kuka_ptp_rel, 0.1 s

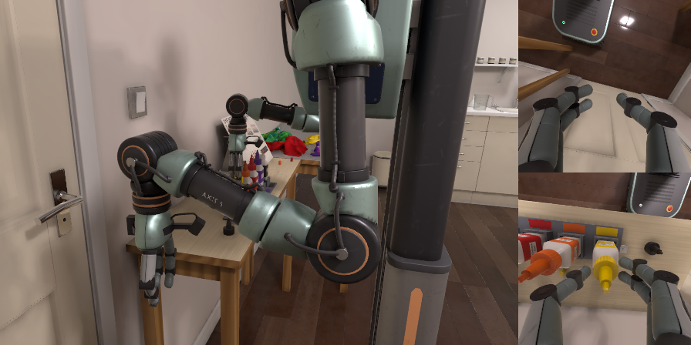R joints -6 38 112 39 -101 -85, 383 -382 144, 0 0 -100, -15 99 0, 39, tips 0 -28 145, 12 28 146, -12 27 147. L joints -13 6 126 6 -112 -74, 328 253 135, 0 0 -100, -22 98 0, 34, tips 0 26 145, 12 -25 146, -12 -25 146. Torso joints 846. Base. Camera 29 759 513, 23 -93 -28, -97 -24 2

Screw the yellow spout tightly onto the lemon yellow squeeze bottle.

R: PTP_REL {A1 0.16, A2 -0.13, A3 -0.01, A4 -0.09, A5 -0.18, A6 -11.91}
R: GRIP(39.6)
L: GRIP(34.3)
